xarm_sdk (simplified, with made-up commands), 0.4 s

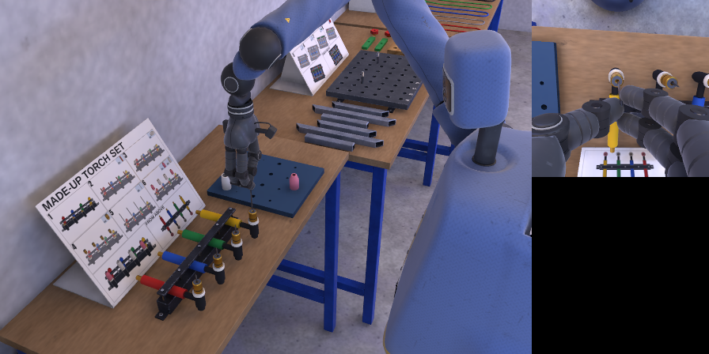R 583 35 184, -4 6 -100, -8 100 6, 0, tips 0 -8 176, 15 9 178, -15 8 177. Base. Camera -79 963 998, 45 -68 -58, -86 -52 -5
arm.set_servo_cartesian([583.1, 34.6, 184.5, 176.4, -2.3, -175.5])
arm.set_gripper_position(0)
arm.move_thumb(0.0, -8.1, 176.3)
arm.move_index(15.2, 9.0, 177.6)
arm.move_middle(-15.2, 7.6, 177.4)
base.move(0.0, 0.0, 0.0)

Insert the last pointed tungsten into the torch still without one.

arm.set_servo_cartesian([583.2, 33.4, 179.9, 176.4, -2.3, -175.5])
arm.move_thumb(0.0, -7.0, 175.8)
arm.move_index(15.2, 7.4, 177.0)
arm.move_middle(-15.2, 7.9, 177.0)
